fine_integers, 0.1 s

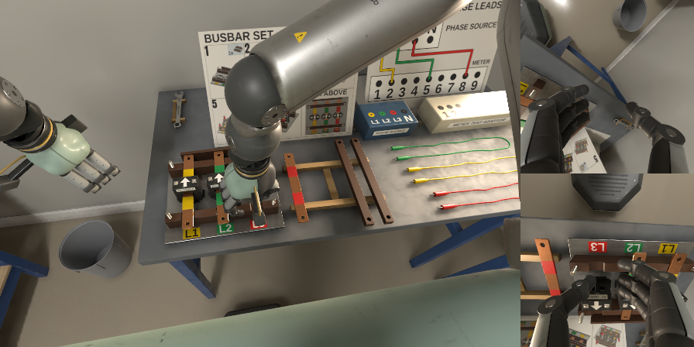R 389 -27 102, 10 5 -99, -11 99 4, 32, tips 0 -26 145, 23 24 147, 0 24 146, -23 24 146. L 477 279 174, 33 4 -94, 72 63 28, 54, tips 0 37 145, 23 -35 147, 0 -35 147, -23 -35 147. Base. Head -9 56. Camera 125 -9 593, 55 -9 -83, -16 -99 0
38920,-2665,10166,-1684,30305,666,3162,0,-2552,14481,2303,2387,14658,0,2381,14646,-2303,2387,14639,47713,27941,17416,12088,25733,2574,5370,0,3671,14499,2303,-3469,14666,0,-3468,14666,-2303,-3468,14667,0,0,0,-1559,9758

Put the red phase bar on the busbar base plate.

41136,-7683,10397,-749,30680,724,3154,0,-2570,14477,2303,2375,14664,0,2346,14685,-2303,2375,14645,47719,27906,17413,12091,25741,2584,5445,0,3663,14507,2303,-3506,14631,0,-3506,14631,-2303,-3505,14631,-4,6,-2,-1540,9757
